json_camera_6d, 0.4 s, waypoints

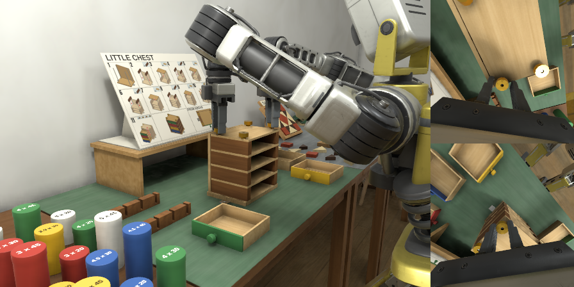R 165 -61 1039, 0 97 23, 33 22 -92, 23. L 10 -44 967, 0 97 23, 33 22 -92, 35. Base. Camera 383, 0 -97 -23
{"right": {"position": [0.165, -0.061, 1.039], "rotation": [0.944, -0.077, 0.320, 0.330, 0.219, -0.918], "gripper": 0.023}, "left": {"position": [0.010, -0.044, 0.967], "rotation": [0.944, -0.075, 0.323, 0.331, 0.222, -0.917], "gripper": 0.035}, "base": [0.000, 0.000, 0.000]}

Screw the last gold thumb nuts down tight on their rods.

{"right": {"position": [0.165, -0.061, 1.039], "rotation": [0.945, -0.077, 0.318, 0.328, 0.219, -0.919], "gripper": 0.000}, "left": {"position": [0.010, -0.044, 0.967], "rotation": [0.944, -0.074, 0.320, 0.329, 0.222, -0.918], "gripper": 0.000}, "base": [0.000, 0.000, 0.000]}
